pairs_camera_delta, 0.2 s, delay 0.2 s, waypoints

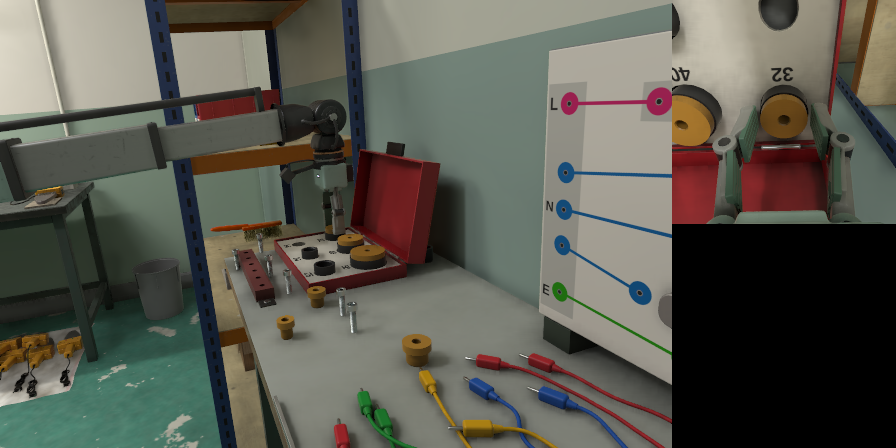R -4 1 995, 8 96 26, -32 -23 92, 49. Camera 310, -8 -96 -26

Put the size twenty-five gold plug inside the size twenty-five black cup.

position x=+0 y=-11 z=-8 rotation rx=-0.1 ry=+0.1 rz=-0.1
